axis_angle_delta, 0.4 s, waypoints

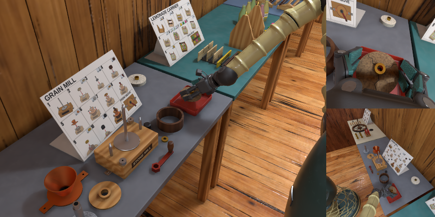R 653 -513 73, 74 -20 -65, -26 -97 -1, 97. Base. Camera 398 615 903, 25 -73 -63, -95 -33 0

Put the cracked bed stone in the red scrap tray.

position: 0.7 1.7 -1.7; rotation: 0.02 -0.43 0.90 0.6; gripper: 8.8
base: 0.0 0.0 0.0
